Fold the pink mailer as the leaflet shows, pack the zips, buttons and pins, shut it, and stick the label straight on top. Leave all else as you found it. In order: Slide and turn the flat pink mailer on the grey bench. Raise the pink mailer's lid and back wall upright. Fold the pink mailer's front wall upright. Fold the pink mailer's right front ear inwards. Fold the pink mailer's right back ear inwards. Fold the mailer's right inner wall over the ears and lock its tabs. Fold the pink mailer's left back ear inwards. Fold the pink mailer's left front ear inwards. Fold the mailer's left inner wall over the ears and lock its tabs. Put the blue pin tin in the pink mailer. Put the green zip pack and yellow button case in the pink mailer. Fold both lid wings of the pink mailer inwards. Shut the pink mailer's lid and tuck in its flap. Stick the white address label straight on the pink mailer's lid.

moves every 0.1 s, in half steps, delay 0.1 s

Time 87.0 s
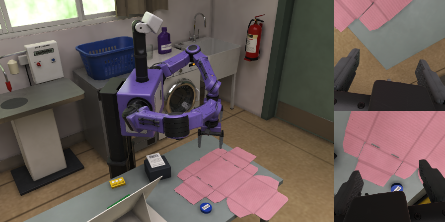C530 R545721547500600500599500485094e501645478 L555721611500600500401500515094e535645690

hold
R498506502502504500500 L503504495500502500476
R500544518515520493500 L527534475495516503500
R504588536529542485500 L556570450489532507500
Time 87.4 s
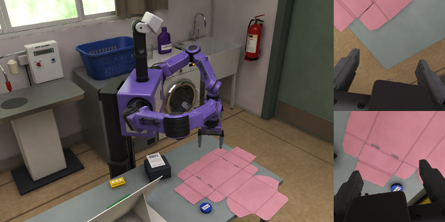C530 R545721547500600500599500484094e502645478 L555721611500600500401500515089e535645690

R507620548541558481500e494574473 L577598431485546507500
R508634552546564477500e494590475 L587610421483552508500
R506638552548566477500e496600480 L588614419483554508500
R502638555548564477500 L586614419481554508500
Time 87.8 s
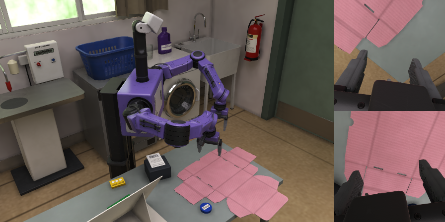C530 R546737553511598516591496459094e502654476 L565734602495600494407497535070e542654681

R499632549545556480500 L587616421481554506500
R499626541539546483500e490616500 L583616424481552506500e517612394
R498614527528532488500 L573616432483546506500e504610392
R498596517517520492500 L559612444487536505500e492602393
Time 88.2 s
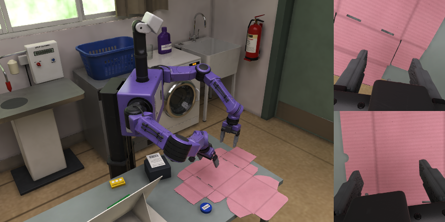C530 R547761562532589533571501430094e501675475 L581754588486598487423497564070e547675661

R498564509 L537602463490524502500
R499534504 L520588481494514499500
L508560492
R497512503 L502534502
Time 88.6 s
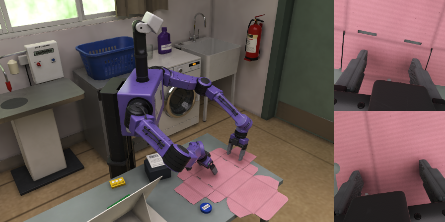C530 R547770563536586535567502425094e501681476 L587768582481597484433499574070e546685650

R493512514503492503500 L495514524500492498500
R490510529503482503500 L483512551500482500500
R487510542501474506500 L474512574500476500500
R489510550501472506500 L466512588500472500500
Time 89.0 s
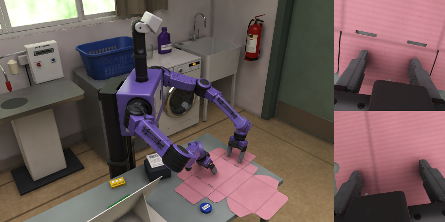C530 R546770564537586535569500427094e501681476 L586771584483597483431500572069e546686652

R489512552501470506500 L463512590500472500500e488486609
R491512551503470503500 L463512588500470502500
R491512549503468503500 L460512585500470502500
R491510549503468503500 L459512581500470502500
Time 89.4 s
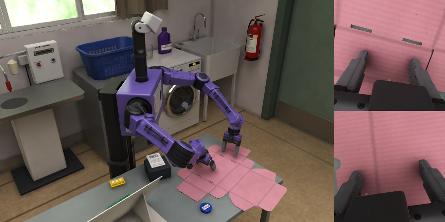C530 R545770570531587539579500438094e506680480 L581771597486597481421501561069e545682669

R491510549503468505500 L457512581498472502500
R491510549503468505500 L456512580498472502500
R493510551503468505500 L456512580498470502500e459492583
R493512551503468503500 L456512578500470500500
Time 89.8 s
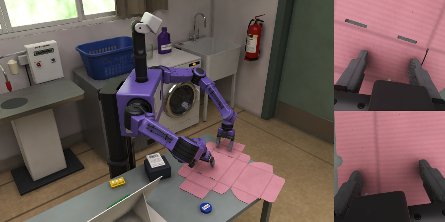C530 R543770577524587544588500452094e512677485 L575771609489597479412500547069e541679683

R493512551503468503500 L454512576500470500500
R493512551503468503500 L454512576500472500500
R493510551501468506500e535486554 L453512574500472502500
R495510550501468506500e533486554 L453512572500472502500
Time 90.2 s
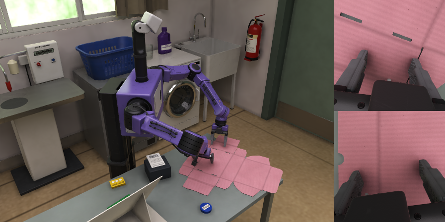C530 R542770584516587548595500469094e518673494 L568771622493597477405501530070e532676698

R493510551501468506500e531488557 L454512570498470500500
R495510548503470503500e529488555 L455512565498472500500
R494510538503478503500e519496539 L466512549500480500500
L478508530
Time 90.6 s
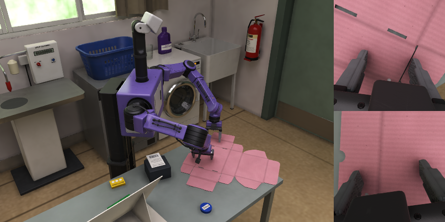C530 R542770590508587549598500482094e522671499 L562771630497597476401501517069e525675705

R495510515 L489484515
L495458507500498500500
R495510507 L500454502
L500468502
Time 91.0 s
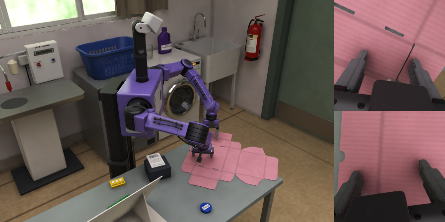C530 R542770593506586550599500487094e523670502 L559767634498597476401500512070e521673710

hold
hold
hold
hold
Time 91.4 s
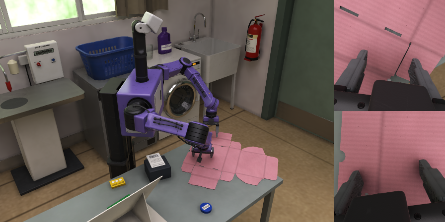C530 R542770593506586550599500487094e523670502 L559765634498597476401500512070e520672710

hold
hold
L504502501
hold
L504502501
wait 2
L532492489494478510510
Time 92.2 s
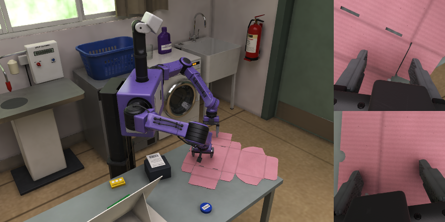C530 R542770593506586550599500487094e523670502 L559765634498597476401500512070e521672710

L563480478486456518500
L587470468481438523500e529502475
L597466466477430526500e527504475
L599466465477428526500e530506471
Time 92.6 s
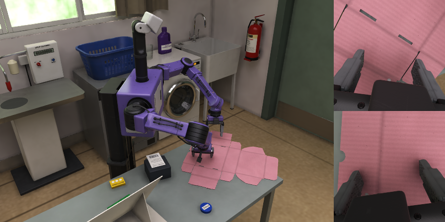C530 R542770593506586550599500487094e523670502 L566762632496595470400494494080e524672707

L601466465477426526500e532504468
L599468465477428526500
L597470466475428526500
L591476469475428526500
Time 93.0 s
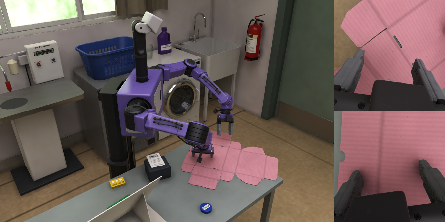C530 R542770593506586550599500487094e523670502 L582757626497590457413477457080e529673702

L586484472477426526500
L579490476477428526500
L577494477477428526500e515514476
L573496477477428524500
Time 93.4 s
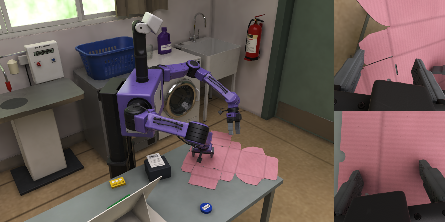C530 R542770593506586550599500487094e523670502 L596753621504584446441458431080e533673697

L573496477477426524500
L573498479477426526500
L574498481477428526500
L574498481477428526500
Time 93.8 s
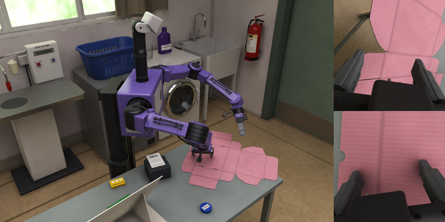C530 R542770593506586550599500487094e523670502 L607753617515578439478443421080e536675693

L572500482477430524500
L568512483479434523500
L562530484482440520500
L548562487485454516500e518542451
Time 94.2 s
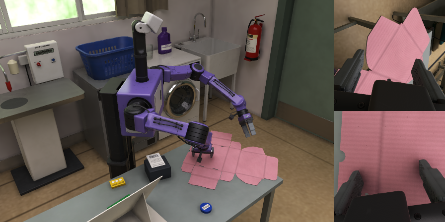C530 R542770593506586550599500487094e523670502 L619753614529573439517433428080e539675687

L534588488490470510500e509566449
L519578494495484505500e502560463
hold
hold
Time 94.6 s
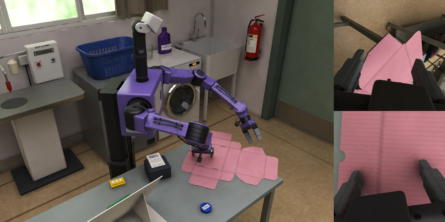C530 R542770593506586550599500487094e523670502 L625763612536572440537431438080e541683679

hold
hold
hold
L508516490
L516528480
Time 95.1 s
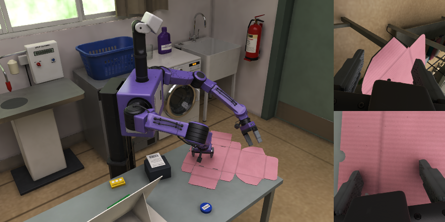C530 R542770593506586550599500487094e523670502 L625766612536572441537431438080e541685678

L522538470
L524544468
L523544466
L520542469500500500476
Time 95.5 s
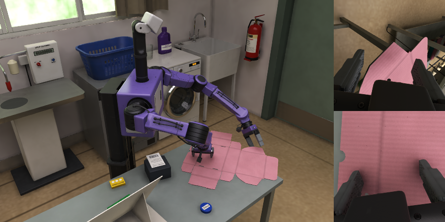C530 R542770593506586550599500487094e523670502 L628770608536572441537431438080e542690671

L514532480
L506520492501500496463
L502500502501502477500
L498490509505504458490
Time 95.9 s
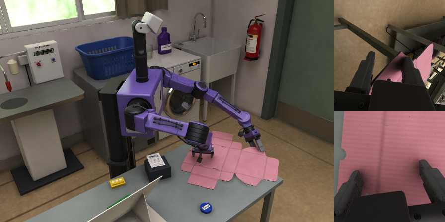C530 R542770593506586550599500487094e523670502 L630775604537571440536430439043e542695662

L495474505503510442490
L492466500501516432490
L490452494492520430490
L488442492485520432485
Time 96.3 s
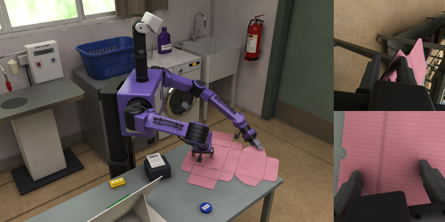C530 R542770593506586550599500487094e523670502 L630771604552558437512422438027e538698673

L487430499474518430486e412606510
L482418510461518425500e414600484
L470404523453520420500e430576481
L457400528458524423500e454544494
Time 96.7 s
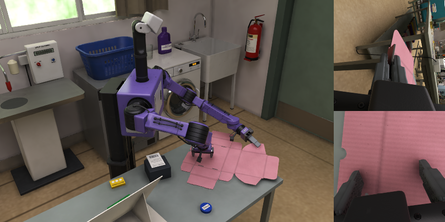C530 R542770593506586550599500487094e523670502 L627762602560527424475417450008e525714676

L464424524471518445500
L479454515
hold
hold
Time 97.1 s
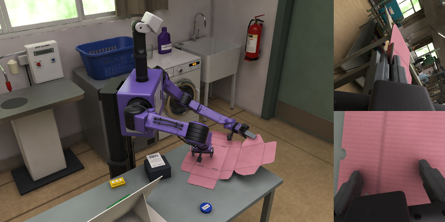C530 R542770594506586550599500488094e523670502 L622749605554493416443423469008e519720676

L502496500500502498500
hold
hold
hold
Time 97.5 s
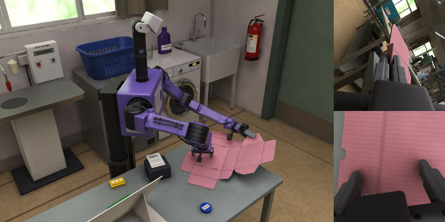C530 R542770594506586550599500488094e523670502 L621748605554492416442424470008e519720676

R502500500500500500500 L502502500
hold
L500502500
R500502500
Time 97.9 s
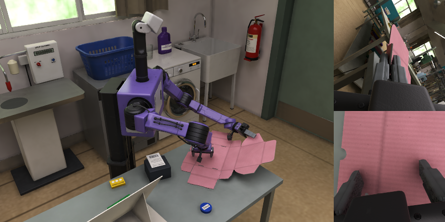C530 R542770594506586550599500488094e523670502 L622748606553492416442424470008e519720675

hold
R500504500 L496498499500502498500
R500508500 L491488496499508494500
R500514500 L478474495499518486500e514484509
L455458500500536471500e527466521
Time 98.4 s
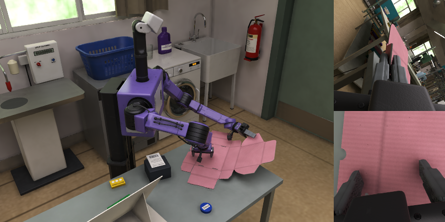C530 R542770594506586550599500488094e523670502 L621748605552491415441425471008e519719676

L434448509503554458500e539450526
L418448518507562449500e543446525
L409454523511566440500
L399464525514566433496
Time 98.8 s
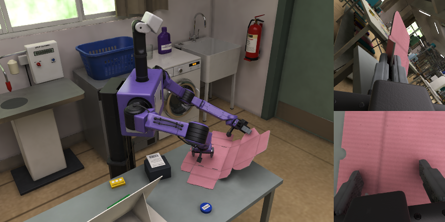C530 R542770593507586551599500487094e523670502 L613740606529485406423438486009e524713679

L395476526517564429497
L396488528516560425500
L396500530513554421500
L400508529507546421504
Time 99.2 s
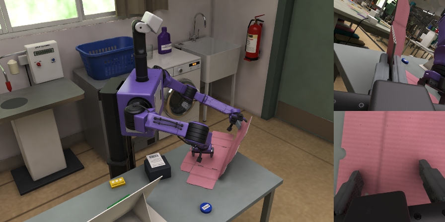C530 R542770593507586550599500487094e523670502 L598734611492488401405472511008e528707682

L404514528499540424500
L414514530492530430497
L429514522489522443500
L465510508494514473497
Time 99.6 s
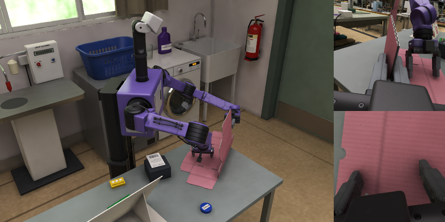C530 R542770593507586550599500487094e523670502 L582736617467499406407518532010e524706690

L503502493503508503500
L532496480512504526500
L544496476514502536500
L534498480512502528500
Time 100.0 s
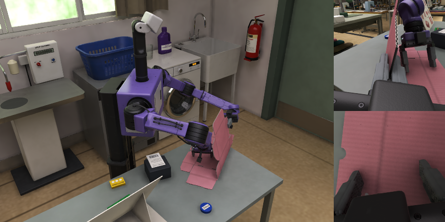C530 R542770593507586550599500487094e523670502 L581736618463500407409520536007e526705688

hold
hold
hold
hold
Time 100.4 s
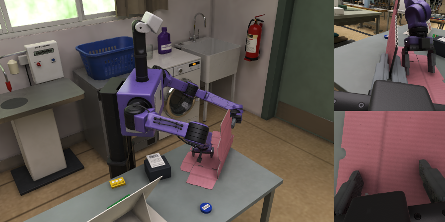C530 R542770593507586550599500487094e523670502 L585735616463500407408508537007e530704683

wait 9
L499504494500500502500
hold
hold
hold
hold
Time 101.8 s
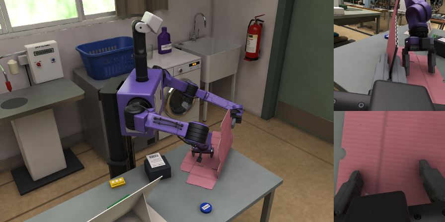C530 R542770593507586550599500487094e523670502 L585735616463500407407508537007e530704683

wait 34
R503512485500490502500 L499504488500494502500
R509512467500484502500 L500504480500486502500
R515512449500478500500 L498504474500480502500
R519514438498478500500 L497504470500478502500
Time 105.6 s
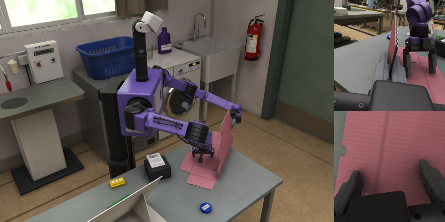C530 R542770592504586551600500492094e523670501 L585735615467500406406508533007e528704685

R520514434498476500500 L497504468500478502500
R520514432498476500500 L497504468500478502500
R522514434498476500500 L495504470500476502500
R520514436498476500500 L496502472502478502500
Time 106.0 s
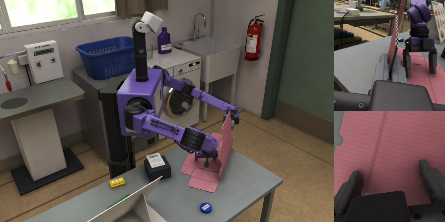C530 R545770583498586552600500504094e519672494 L584735611479499402403508521007e524705691

R516514451 L497502478502484502500
R511514469498490500500
R506514482
hold
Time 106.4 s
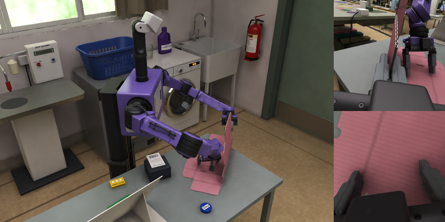C530 R547770576493585552599500513094e515675489 L583735608487500401401507513007e520705695

hold
hold
R491478498493502497500e501472496
R480446504488504494486e503440495
R467426518481512488500 L502502498500500500500
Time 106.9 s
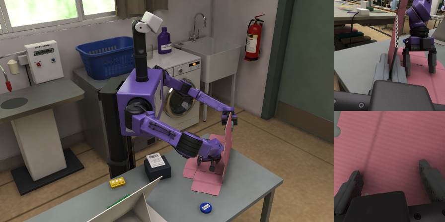C530 R546769575493586550599500513094e515675489 L584735607487500401401507513007e520706695

R459428526471518480500 L498502500
R455450529461524474500 L499500506494500501500
R457468528455528471500 L503498514490500502500
R461478529451532466500 L506496517486498503500
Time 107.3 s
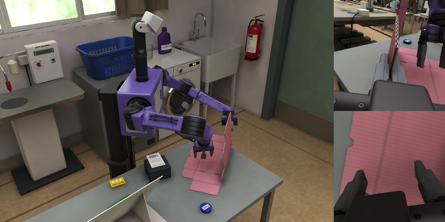C530 R540759580507593535599491505080e519657494 L584735608487499401401507513007e520705695

R460478534448536460500 L507494521484498504500
R457476536445540455500 L507494521483500506500
R453474539442540454500e509464723 L505492523483500506500
R453480537443540455500e495496714 L506492525480500504500
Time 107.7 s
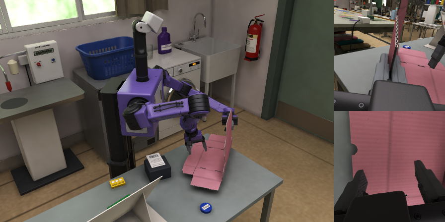C530 R532755585533594498594467491080e526644528 L585734611488490401401505512007e520707693

R458494532448534460500e486532684 L506492525480500504500
R464504524458528470500e486550636 L507494521484500504500
R476506514473516481500e490542582
L501498504494500501500
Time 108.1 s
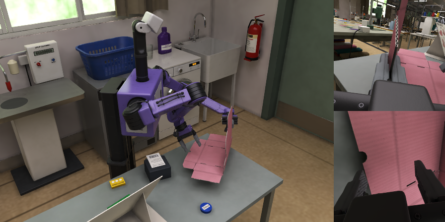C530 R527754590546584471585448487080e525647549 L586733615488481402401503511007e519709692

hold
R498502500
L500500500
hold
hold
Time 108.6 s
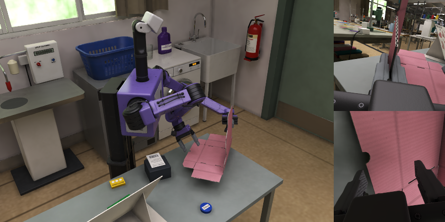C530 R526754590548581467583446487080e524650554 L586733615488480403401503511007e520709691

R509518504500504500500e507526494
R518536506500506498500e512554491
R527554500e519580475
R529558491500504498470e520590461 Le500504498
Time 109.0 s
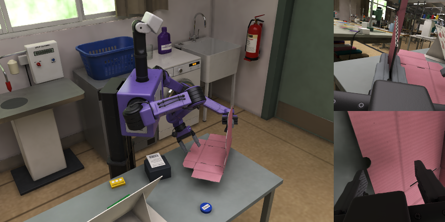C530 R528758591548581466583445486080e525653554 L586733615489480403401503511007e520709691

R518548488e517574459
R504530491500500502460e509554469
R494506501503500505487e508530470
R489488507507502511490e508520461 L496500499500502500500
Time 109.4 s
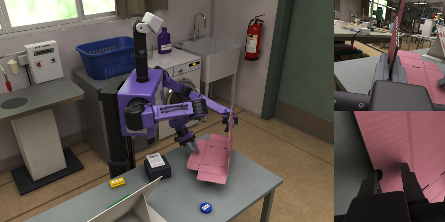C530 R530765589547582466583446485037e527667547 L586733615489480403401503511007e519710691

R491486506515504519500 L496502491506502499500
R497490503524506525492 L494504481512502497500
R503496497532506532500 L491506471518500496500
R509500494536506533493 L489508468521500493500
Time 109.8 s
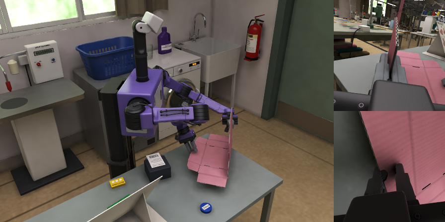C530 R529763590535590474588459477022e529669536 L586734613488486402401504511007e519708692

R516504490538504534500e494528372 L488508466523502493500
R522506487538502534493 L489510468523502493500
R529500485531502536500 L490510476518502496500
R536492486524500536493
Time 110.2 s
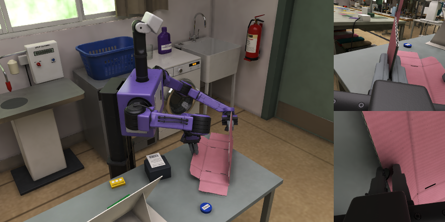C530 R532764588517598491593481469013e528673517 L584735608488497401401508512008e520706695

R542486488518500533493
R542490488512500528495
R533496491508500519495
R521502493507500511495
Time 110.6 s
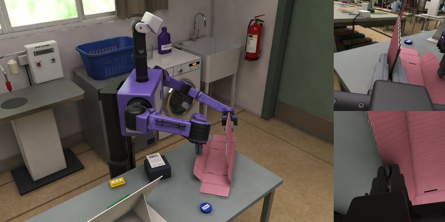C530 R537761586502600498595497468010e526673511 L584735607488499401401509512009e519706695

hold
hold
hold
hold
R506506499495496479500e502500510
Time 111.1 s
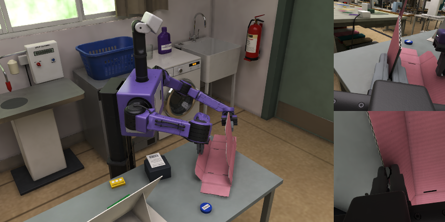C530 R538761586499600500595501469009e526673510 L584735608488499401401509512009e519706695

R502502500489492459500
R500502500483492444500
R500500500482494438500e516474560
R502500502482496436500
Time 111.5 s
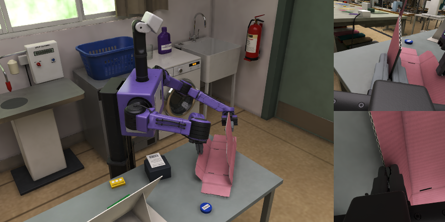C530 R538761586516599495594483472007e527671513 L584736608488499401401509512009e519706695

R504498501484498440507e512488573
R506500501490498457500
R510504498
R512512491
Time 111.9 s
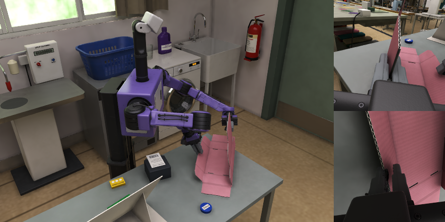C530 R538761586548587486583450476014e529669525 L584736608488500401401508512008e519705695

R513518485
R514522482500500498500
R513522485500500498500
R510516490
